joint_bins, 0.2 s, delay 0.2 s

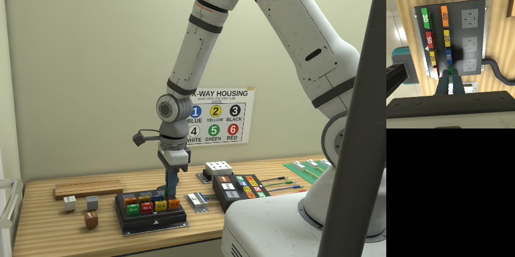R joints -36 33 127 -1 20 -54, 393 239 71, 0 -1 -100, 100 0 0, 8. Torso joints 548. Base. Camera -356 488 488, 89 -36 -30, -35 -93 7

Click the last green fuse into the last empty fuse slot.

128 130 129 128 126 128 0 128 128 128 128
